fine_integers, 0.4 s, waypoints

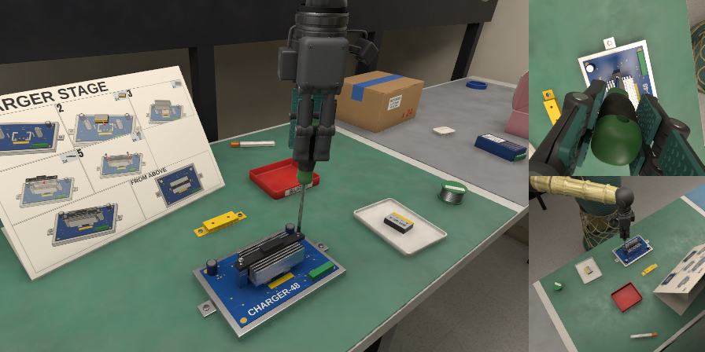R 723 -71 238, 0 0 -100, -95 31 0, 31. Base. Camera 341 163 440, 79 -34 -51, -38 -92 3
72295,-7107,23794,-18420,25439,-35,3115,0,0,0

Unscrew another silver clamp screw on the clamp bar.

72273,-6955,23574,-27568,14870,89,0,0,10,0
